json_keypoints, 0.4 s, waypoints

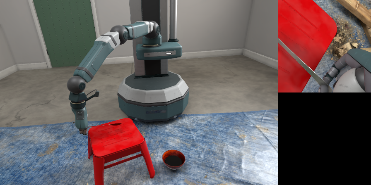R 605 -378 250, -48 -20 -85, 85 12 -51, 0, tips 18 39 105, 20 50 107, 6 44 66. Camera 1315 -91 761, -90 -1 -43, 2 100 -7
{"arm": {"points": [662.7, -354.1, 353.0, 596.7, -379.4, 255.6, 613.7, -377.0, 245.4], "thumb": [17.6, 38.7, 105.4], "index": [19.6, 49.5, 107.1], "middle": [6.4, 44.4, 65.6]}}

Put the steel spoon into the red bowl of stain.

{"arm": {"points": [661.8, -348.0, 356.3, 596.8, -374.9, 258.6, 613.9, -372.2, 248.5], "thumb": [19.5, 52.7, 97.5], "index": [21.7, 37.4, 98.1], "middle": [6.5, 44.4, 63.6]}}
